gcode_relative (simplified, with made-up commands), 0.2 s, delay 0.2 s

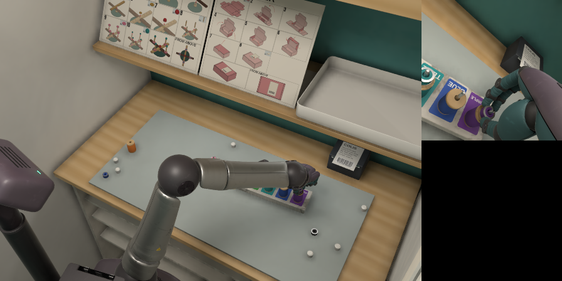R 519 -362 92, 2 -4 -100, 98 -20 3, 13, tips 15 32 124, 24 60 125, 6 61 125, -10 43 56, -22 42 51. Base. Camera -416 -421 1277, 65 24 -72, 31 -95 -4

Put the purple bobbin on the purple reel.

G91 G1 X-2.0 Y13.1 Z27.0 A0.1 B0.1 C0.5 S38.0
M100 (thumb) -0.1 -12.5 0.1
M100 (index) 0.1 11.7 0.0
M100 (middle) 0.0 13.6 0.1
M100 (ring) 0.2 -1.8 4.0
M100 (little) 0.5 -1.6 1.6
